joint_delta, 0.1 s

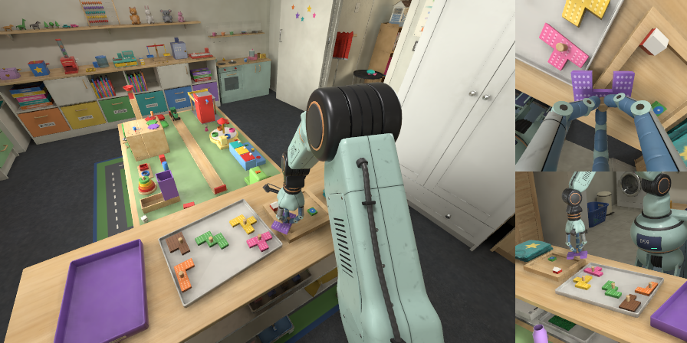R joints 26 32 105 5 37 59, 430 -212 100, 0 0 -100, 3 -100 0, 9, tips 0 -10 146, 12 7 146, -12 7 146. Torso joints 287. Base. Camera 44 164 750, 66 -42 -63, -54 -84 0

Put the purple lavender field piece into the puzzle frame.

R535516478505503656491t500507497i489494494m512495494 B500500500
